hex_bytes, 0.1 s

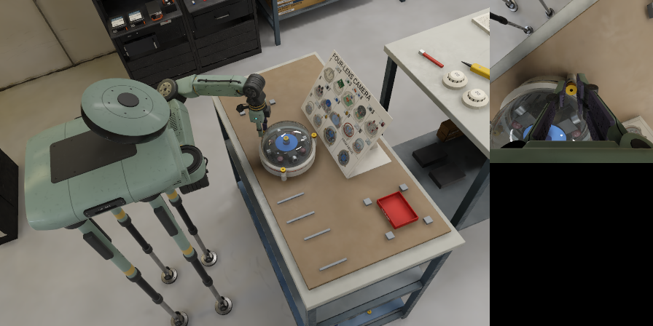R -104 1224 1067, 0 100 0, 23 0 97, 18. Base. Camera 1312, -11 80 59, 99 14 0

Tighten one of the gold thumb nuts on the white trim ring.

80380A7F47F2805977ECB800800800
